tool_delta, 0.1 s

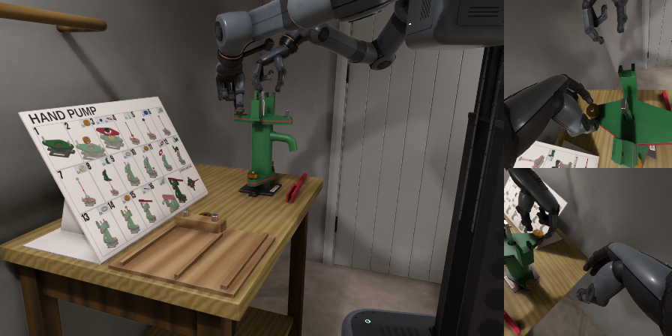R 54 61 1212, 0 99 -17, -100 0 1, 38, tips 17 19 123, 26 74 125, 6 74 125, -13 40 66. L -40 107 1031, 12 99 3, 31 -1 -95, 20, tips 17 -21 124, 26 -71 125, 6 -43 75, -13 -40 66. Base. Camera 326, 0 26 97, 100 -1 0

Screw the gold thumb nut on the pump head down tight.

R500500500t500500500i500500500r500500500 L502500500498499493499t500500500i500500500m500500499r500500500 B500500500
